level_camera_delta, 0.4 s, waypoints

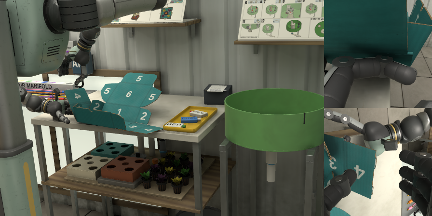R -415 349 1781, -50 85 19, -76 -53 38, 56, tips 0 -38 145, 23 36 147, 0 36 146, -23 36 147. L -394 514 1765, 93 17 -34, -35 7 -93, 126, tips 0 88 138, 23 21 100, 0 -76 146, -23 -75 147. Base. Camera 1371, -2 28 96, 100 6 0

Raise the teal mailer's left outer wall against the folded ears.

R545503487496509489530t500484500i500517500m500516500r500516500 L489498496500503506500t500506496i500500500m500501500r500500500 B500500500
